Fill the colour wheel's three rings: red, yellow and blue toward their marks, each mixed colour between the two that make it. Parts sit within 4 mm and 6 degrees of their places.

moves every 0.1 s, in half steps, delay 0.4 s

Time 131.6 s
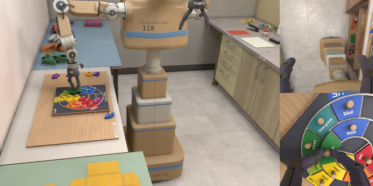C530 R403710630500600500581500442007t500489646i500512646e389592654 L574599599500600500402500481126t500575646i500426647e591535662

R500512502500500502500
R502510502
R502508502
R502502502
hold
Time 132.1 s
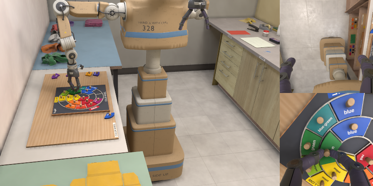C530 R403713630500600501581501441007t500489646i500512646e389594654 L574599599500600500402500481126t500575646i500426647e591535662

hold
Rt500506497i500490496
Rt500499500i500499500
Rt500498500i500502500
R502492502t500496500i500504500
R502478502t500491500i500510500
R504464500t500491500
R512460491500498500500t500494500i500506500
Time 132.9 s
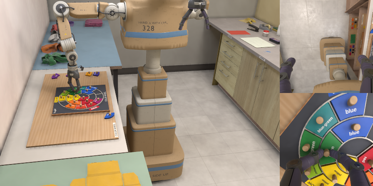C530 R403714630499600501581501441010t500487646i500513647e389596654 L574599599500600500402500481126t500575646i500426647e591535662

R525466481500494500500
R544480462500490500500
R563492445500484500500
R581498428500480500500
R588498420500478500500
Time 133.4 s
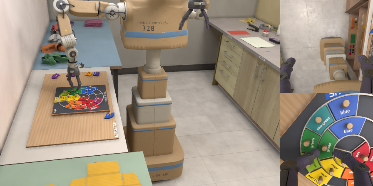C530 R405707628499600501582501442028t500477646i500522647e390591654 L574599599500600500402500481126t500575646i500426647e591535662

R598498415500478500500e547626434
R598496415500478500500e562590411
R596496415500476500500e571550398
R594496415500476502500e575520396
R596496413500476502500e583502396
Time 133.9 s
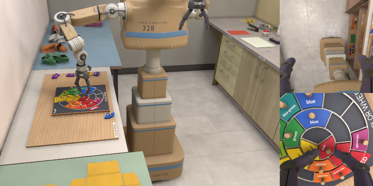C530 R426707609500600500590500457028t500477646i500522647e394616645 L574599599500600500402500481126t500575646i500426647e591535662

R594494417498478500500e587488404
R586494424498480500500e584476418
R577496432498482500500e583472430
R559508447498486500500e572482448
R542518464498490500500e556494467
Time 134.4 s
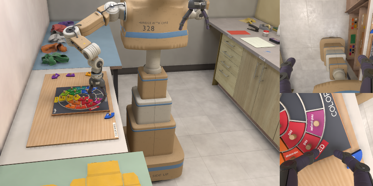C530 R450707586500600501597500477028t500477646i500522647e414622619 L574599599500600500402500481126t500575646i500426647e591535663

R525520479e541502480
R513516489498496500500e525500489
R506508498
hold
hold
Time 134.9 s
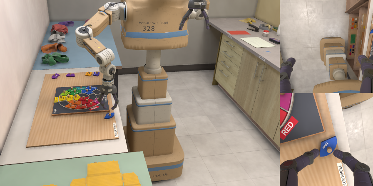C530 R464710573500600501599501488028t500477646i500522647e431618607 L574599599500600500402500481126t500575646i500426647e590535663

hold
R500508502t500505500i500495500
R500520500
R500526500t500505500i500495500
R500520502t500505500i500495500
R500510504t500505500i500495500
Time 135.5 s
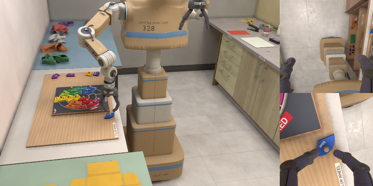C530 R465712572500600500599500490027t500478646i500522647e432619607 L574599599500600500402500481126t500575646i500426647e591535663

R500502504t500505500i500495500
Rt500505500i500494500
R502492502t500504499i500494498
R500476504t500509495i500485493
R498458506500498500500t500514493i500478489
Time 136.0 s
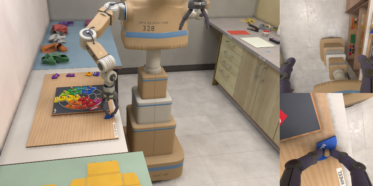C530 R464717572500600500599500489011t500487646i500514647e434621607 L574599599500600500402500481126t500575646i500426647e591535663

R491446514500488500500t500512494i500482491
R481442525500474500500t500514494i500480490
R466454542500458500500t500515493i500479489
R453470554500444500500
R441486567502430500500i500478489
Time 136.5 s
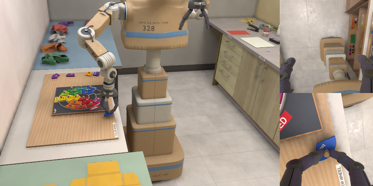C530 R464710573500600500600500493007t500488646i500512646e430618607 L574599599500600500402500481126t500575646i500426647e591535663

R434492575502418500500
R434498579502416500500
R432498581500414500500
R432496579500416500500
R430496582500414500500
